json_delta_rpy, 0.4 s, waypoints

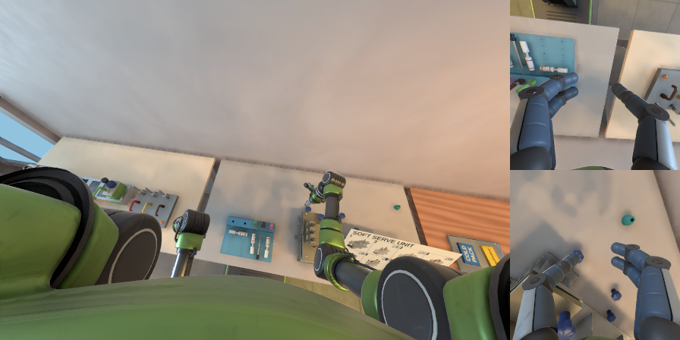R 500 -246 113, 29 -4 -96, 79 -55 26, 46, tips 0 -32 146, 12 31 147, -12 31 147. L 198 295 238, 0 0 -100, 0 100 0, 48, tips 0 33 145, 12 -32 146, -12 -32 147. Base. Camera 98 11 1022, 50 8 -86, 16 -99 0

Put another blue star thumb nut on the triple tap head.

{"right": {"position": {"x": -37.1, "y": -5.9, "z": -57.4}, "rotation": {"roll": 2.6, "pitch": 16.7, "yaw": -25.7}, "grip": 0.38, "thumb": {"thumb_x": 0.0, "thumb_y": -1.1, "thumb_z": 0.2}, "index": {"index_x": 0.0, "index_y": 0.9, "index_z": 0.1}, "middle": {"middle_x": 0.0, "middle_y": 0.8, "middle_z": 0.1}}, "left": {"position": {"x": -0.2, "y": 0.0, "z": 0.0}, "rotation": {"roll": 0.0, "pitch": -0.1, "yaw": 0.0}, "thumb": {"thumb_x": 0.0, "thumb_y": -0.4, "thumb_z": 0.0}, "index": {"index_x": 0.0, "index_y": -0.1, "index_z": -0.1}, "middle": {"middle_x": 0.0, "middle_y": -0.1, "middle_z": -0.1}}, "base": {"forward": 0.2, "left": -0.1, "turn_left": 0.0}}
